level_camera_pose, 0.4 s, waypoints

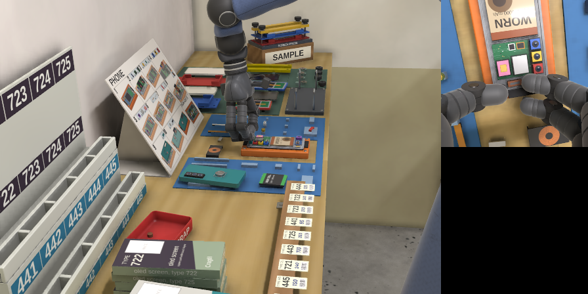R 52 631 1446, 15 98 -13, -38 -7 -92, 14, tips 0 -19 158, 15 17 160, -15 18 160. Camera 657, -1 41 91, 100 4 0
R513658611515598487462493408014t500500500i500500500m500500500

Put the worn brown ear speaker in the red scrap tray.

R513658611515598487461493408004t500504500i500497500m500493500
